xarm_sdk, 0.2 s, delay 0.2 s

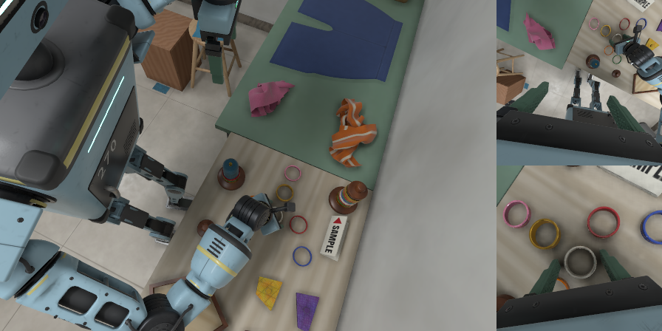R 515 -38 819, 37 24 -90, 54 -84 -1, 75. L 331 157 1258, 0 0 -100, 0 -100 0, 110. Base. Camera 434 -230 1641, -4 39 -92, 98 18 4
right.set_servo_cartesian([514.7, -38.0, 819.0, -179.5, -26.2, 32.2])
right.set_gripper_position(577)
left.set_servo_cartesian([330.6, 156.6, 1258.1, 180.0, 0.0, 0.1])
left.set_gripper_position(850)
base.move(0.0, 0.0, 0.0)

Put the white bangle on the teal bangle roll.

right.set_servo_cartesian([514.6, -37.4, 818.9, -179.5, -26.3, 32.2])
right.set_gripper_position(384)
left.set_servo_cartesian([330.4, 156.6, 1257.9, 180.0, 0.0, 0.0])
base.move(0.0, 0.1, 0.0)
